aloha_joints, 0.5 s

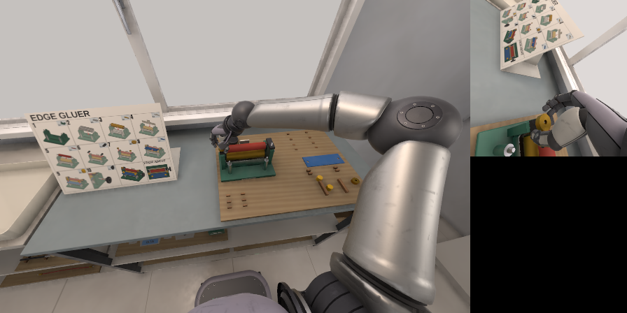R joints 132 31 47 101 -69 -34 21, 536 -21 921, 0 0 -100, 79 61 -1, 35, tips 13 15 104, 20 62 105, 5 63 105, -8 34 55. Torso joints 660. Base. Head -8 49. Camera 128 -13 1330, 65 -10 -75, -15 -99 0
[2.307, 0.543, 0.823, 1.759, -1.212, -0.594, 0.360, 0.44, 0.013, 0.015, 0.104, 0.020, 0.062, 0.105, 0.005, 0.063, 0.105, -0.008, 0.034, 0.055, 0.660, 0.000, 0.000, 0.000, -0.148, 0.849]

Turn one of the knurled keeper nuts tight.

[1.826, 0.475, 1.345, 1.139, -0.715, -1.363, -1.281, 0.43, 0.013, 0.015, 0.104, 0.020, 0.063, 0.105, 0.005, 0.063, 0.105, -0.008, 0.034, 0.055, 0.660, 0.000, 0.000, 0.000, -0.148, 0.848]
